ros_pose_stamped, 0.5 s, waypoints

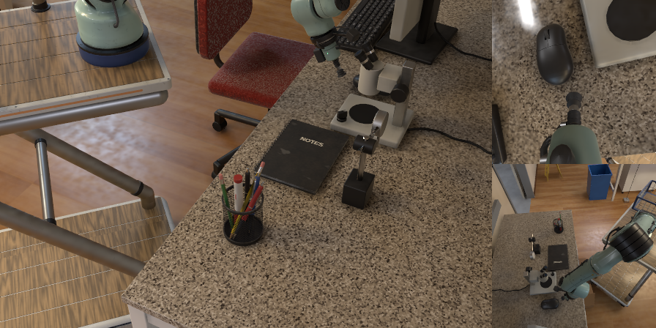R 816 -201 35, 35 -36 -87, -71 -70 0, 0. Camera 179 -1421 954, 22 71 -67, 95 -30 -1
pose: {position: {x: 0.8162, y: -0.2013, z: 0.0348}, orientation: {x: 0.892, y: -0.371, z: 0.238, w: 0.101}}
gripper: {position: 0.0000}

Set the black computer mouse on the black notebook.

pose: {position: {x: 0.8540, y: -0.2169, z: 0.0297}, orientation: {x: 0.891, y: -0.374, z: 0.238, w: 0.100}}
